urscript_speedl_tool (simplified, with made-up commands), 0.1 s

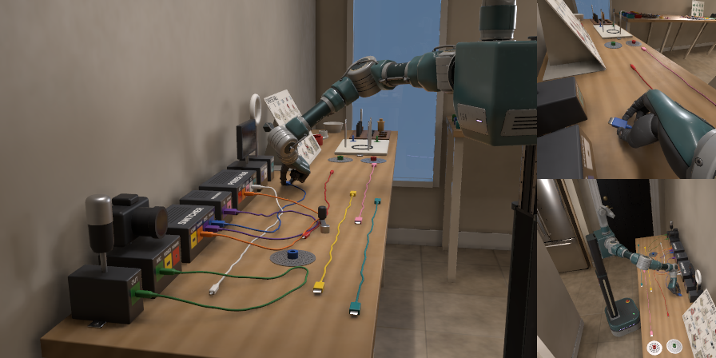R 55 439 1848, -30 85 42, 82 0 58, 5, tips 16 32 124, 16 61 126, 7 44 67, -10 40 60, -21 39 54. Base. Camera 454, 0 23 97, 100 2 0

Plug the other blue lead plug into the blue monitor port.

speedl(in_tool([0.015, -0.002, -0.022, 0.00, 0.00, 0.00]), a=5)
rq_move(255)
set_thumb([0.004, 0.052, -0.020])
set_index([0.009, -0.046, -0.020])
set_middle([0.000, 0.001, -0.013])
set_ring([0.001, 0.008, -0.010])
set_little([0.000, 0.000, 0.000])
set_base([0.000, 0.000, 0.00])
